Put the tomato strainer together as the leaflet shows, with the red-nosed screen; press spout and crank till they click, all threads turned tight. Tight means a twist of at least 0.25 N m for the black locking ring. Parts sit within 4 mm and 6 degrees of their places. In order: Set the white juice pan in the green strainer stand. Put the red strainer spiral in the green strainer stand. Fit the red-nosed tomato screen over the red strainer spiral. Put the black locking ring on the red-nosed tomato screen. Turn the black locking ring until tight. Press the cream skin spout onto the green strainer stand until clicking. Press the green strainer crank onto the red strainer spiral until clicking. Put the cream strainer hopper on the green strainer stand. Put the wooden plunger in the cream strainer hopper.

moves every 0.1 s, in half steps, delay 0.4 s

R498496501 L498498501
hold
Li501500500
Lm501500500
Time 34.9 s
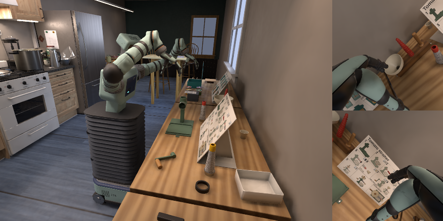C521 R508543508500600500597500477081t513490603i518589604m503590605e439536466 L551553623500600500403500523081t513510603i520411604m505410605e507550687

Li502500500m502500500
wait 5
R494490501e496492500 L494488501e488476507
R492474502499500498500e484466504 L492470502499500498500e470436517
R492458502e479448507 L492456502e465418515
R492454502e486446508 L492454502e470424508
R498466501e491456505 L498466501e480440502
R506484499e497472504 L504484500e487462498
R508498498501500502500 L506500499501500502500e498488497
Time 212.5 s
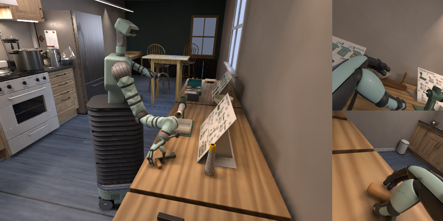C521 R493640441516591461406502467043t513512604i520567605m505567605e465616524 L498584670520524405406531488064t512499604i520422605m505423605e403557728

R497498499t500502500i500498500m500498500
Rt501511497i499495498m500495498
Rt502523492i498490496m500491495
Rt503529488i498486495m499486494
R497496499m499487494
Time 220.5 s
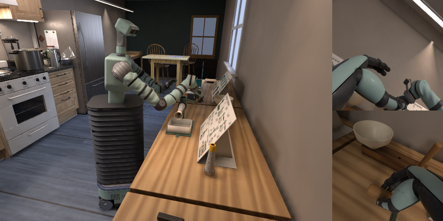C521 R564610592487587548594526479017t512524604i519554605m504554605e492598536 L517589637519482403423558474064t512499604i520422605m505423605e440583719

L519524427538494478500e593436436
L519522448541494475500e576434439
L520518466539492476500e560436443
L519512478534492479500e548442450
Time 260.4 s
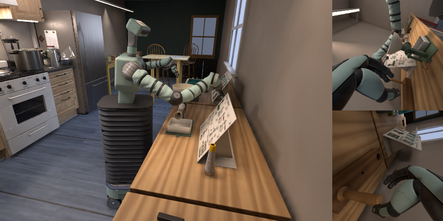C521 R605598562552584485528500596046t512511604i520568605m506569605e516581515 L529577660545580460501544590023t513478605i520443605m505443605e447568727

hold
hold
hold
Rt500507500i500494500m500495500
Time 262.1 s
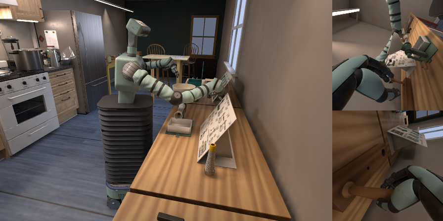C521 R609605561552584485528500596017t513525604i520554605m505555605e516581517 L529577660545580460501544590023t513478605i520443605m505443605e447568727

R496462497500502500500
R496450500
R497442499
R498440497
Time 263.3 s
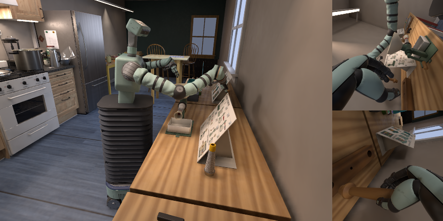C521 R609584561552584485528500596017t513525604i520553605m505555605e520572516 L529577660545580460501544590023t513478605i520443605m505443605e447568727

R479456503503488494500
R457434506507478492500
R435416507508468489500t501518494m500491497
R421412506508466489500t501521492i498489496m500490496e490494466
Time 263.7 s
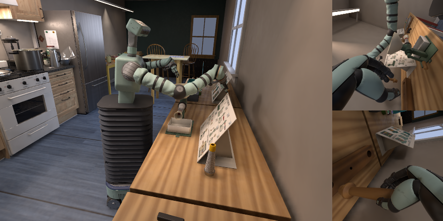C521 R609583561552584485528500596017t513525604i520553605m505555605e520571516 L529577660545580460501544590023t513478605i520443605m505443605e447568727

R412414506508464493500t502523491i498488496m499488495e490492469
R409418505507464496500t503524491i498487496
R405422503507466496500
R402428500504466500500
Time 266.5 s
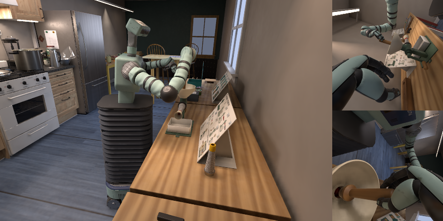C521 R533560563536589528442498581016t512525604i521552605m505554605e505565485 L529577660545580460501544590023t513478605i520443605m505443605e447567727

R496510497
R497508499
hold
Rt505524490i497488495
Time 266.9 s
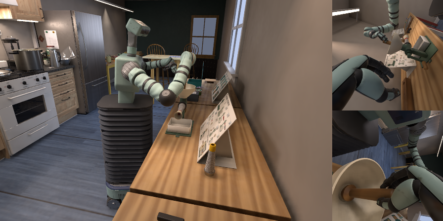C521 R533566563536589528442498581016t512525604i521552605m505554605e503571485 L529577660545580460501544590023t513478605i520443605m505443605e447567727

hold
hold
Rt502513496i499493498m500494498
Rt499500500i501500500m500499500
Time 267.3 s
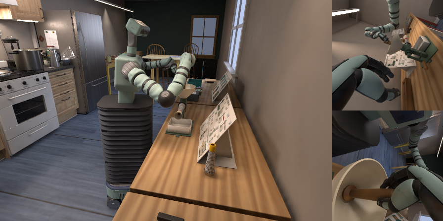C521 R532567562536589528442498581016t511525604i521552605m505554605e502572485 L529577660545580460501544590023t513478605i520443605m505443605e447567727

Rt500499500i501501500m500501500
Rt500499500i500502500m500502500
Rt500499500i500502500m500502500
R499498498t500498500i500503500m500503500
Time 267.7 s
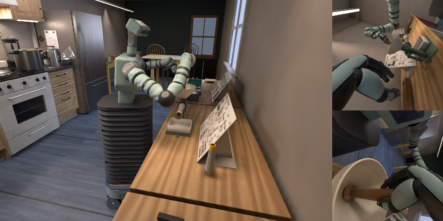C521 R532567562536589528442498581016t511525604i520553605m504554605e502572485 L529577660545580460501544590023t513478605i520443605m505443605e447568727

Rt501491500i500509500m500508500
Rt502489500i500512500m501511500
Rm501508500
hold
hold
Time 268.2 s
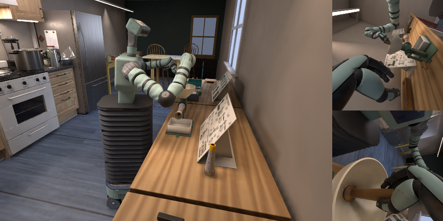C521 R533568563536589528442498581022t511522604i520555605m504557605e502572485 L529577660545580460501544590023t513478605i520443605m505443605e447568727

hold
R495492498
R491484496
R486472492
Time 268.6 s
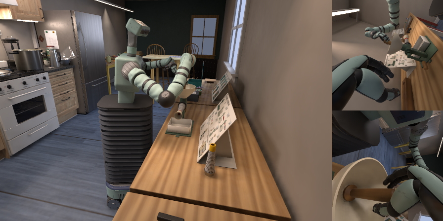C521 R533568562536589528442498581043t512511604i520567605m505567605e502572485 L529577660545580460501544590023t513478605i520443605m505443605e447567727

R480456486
R477450483
R479452484
R485466490
R493484495
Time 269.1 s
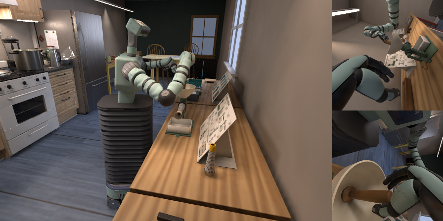C521 R532566562536589528442498581044t513511604i520567605m505567605e502569484 L529577660545580460501544590023t513478605i520443605m505443605e447567727

hold
hold
hold
R495484491503502501500e499498498
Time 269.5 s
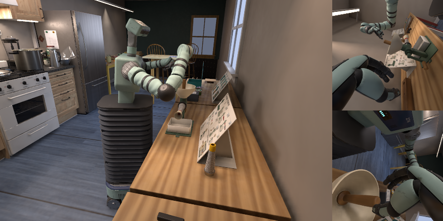C521 R528556559536589528442498581044t513511604i520567605m505567605e502562480 L529577660545580460501544590023t513478605i520443605m505443605e447567727

R493474479503508501500e492492491
R498490460505522502500
R505514444510538506500
R511534443510546510500
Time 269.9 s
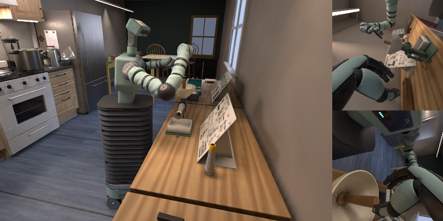C521 R527555559536589528442498581044t513511604i520567605m505567605e501561480 L529577660545580460501544590023t513478605i520443605m505443605e447568727

R517548449508546514500
R523558451505542518500
R524560452503536517500e451542491
R519544460501522511500
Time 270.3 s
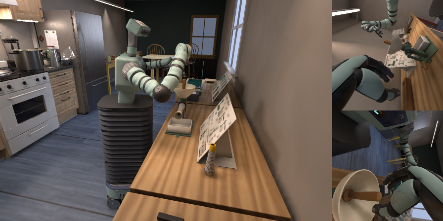C521 R528554551538589526457492590044t513511604i520567605m505567605e494563474 L529577660545580460501544590023t513478605i520443605m505443605e447568727

R510526469500508504500
R503512485
R500502496
hold
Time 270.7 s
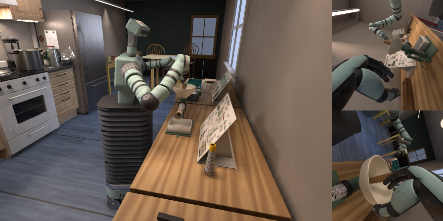C521 R532565540535592520486484598044t513511604i520567605m505567605e480573470 L529577660545580460501544590023t513478605i520443605m505443605e448568727

hold
hold
hold
hold
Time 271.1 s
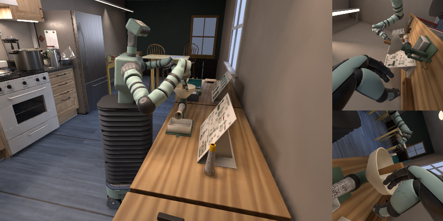C521 R534571535533593518493483598044t513511604i520567605m505567605e477575469 L529577660545580460501544590023t513478605i520443605m505443605e448568727

R497496502
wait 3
R492494477t500495500i500506500m500506500
R483490454t500489500i500511500m500511500
R476486438t500488500i500512500m500513500
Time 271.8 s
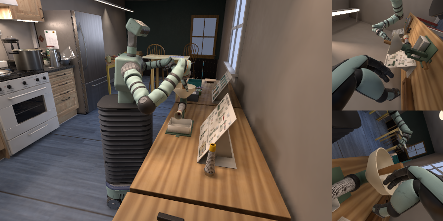C521 R534570535533593518493484598044t513511604i520567605m505567605e477575469 L529577660545580460501544590023t513478605i520443605m505443605e448568727

R474484425t500491500
R474484421m500504500e452492484
R472484422e455492486
R476486433
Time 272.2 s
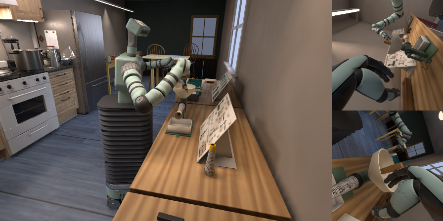C521 R532569528533593518493483598058t512504604i521575605m505575605e474574468 L529577660545580460501544590023t513478605i520443605m505443605e448568727

R483490450
R490492474
hold
hold
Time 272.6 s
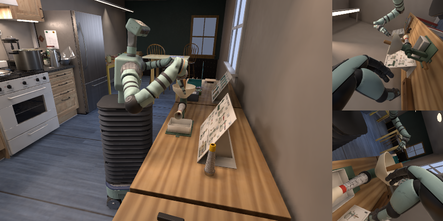C521 R527567513533592518493483598070t512498604i520580605m505581605e463572464 L529577660545580460501544590023t513478605i520443605m505443605e448568727

hold
hold
R497498499
hold
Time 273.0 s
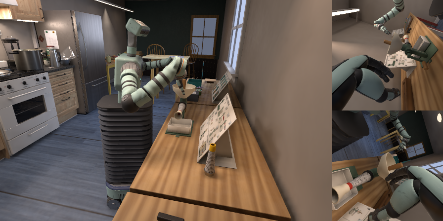C521 R525565506533593518493483598070t512498604i520580605m505581605e459571462 L529577660545580460501544590023t513478605i520443605m505443605e448568727

hold
hold
hold
hold
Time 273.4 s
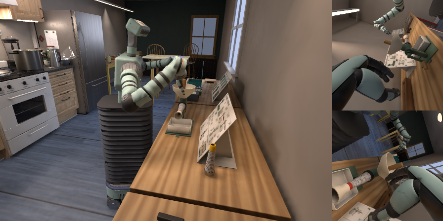C521 R525565506533593518493484598070t512498604i520580605m505581605e459571462 L529577660545580460501544590023t513478605i520443605m505443605e448568727

hold
hold
hold
hold
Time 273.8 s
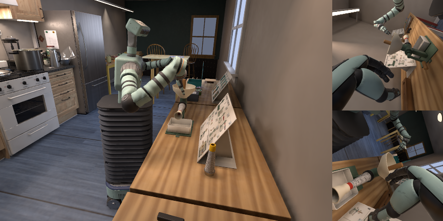C521 R525565506533593518493484598070t512498604i520580605m505581605e459571462 L529577660545580460501544590023t513478605i520443605m505443605e448568727

done
